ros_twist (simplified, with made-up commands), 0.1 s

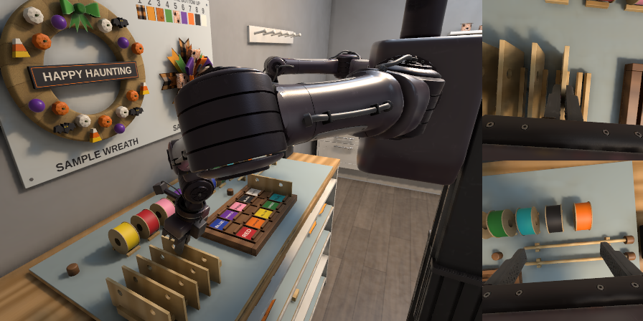R 604 -292 214, 37 0 -93, 0 -100 0, 110. L 491 313 79, 34 0 -94, 0 -100 0, 5. Base. Camera 72 709 527, 47 -80 -37, -87 -50 -3

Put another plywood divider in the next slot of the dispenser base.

right_twist: {linear: {x: 0.000, y: 0.000, z: 0.000}, angular: {x: 0.00, y: 0.00, z: 0.00}}
right_gripper: {position: 0.110}
left_twist: {linear: {x: -0.001, y: -0.018, z: 0.131}, angular: {x: 0.00, y: 0.00, z: 0.00}}
left_gripper: {position: 0.000}
cmd_vel: {linear: {x: 0.000, y: 0.000}, angular: {z: 0.00}}
